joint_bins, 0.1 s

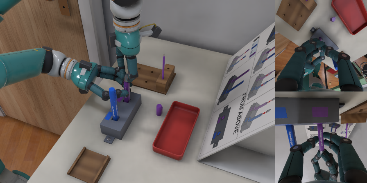R joints 143 -18 -107 63 46 -83 31, 495 313 81, 96 12 -25, -12 99 0, 8, tips 0 -13 145, 12 12 146, -12 12 146. L joints 143 86 -108 97 -65 87 -14, 509 317 134, -1 -4 -100, 65 -76 2, 0, tips 0 8 145, 12 -1 144, -12 -12 147. Torso joints 380. Camera 756 -166 638, -29 63 -72, 92 39 -3

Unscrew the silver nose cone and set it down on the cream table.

128 128 128 128 128 128 128 0 128 128 128 128 128 128 128 128 128 130 129 126 129 128 127 171 0 128 128 127 128 128 127 128 129 127 128
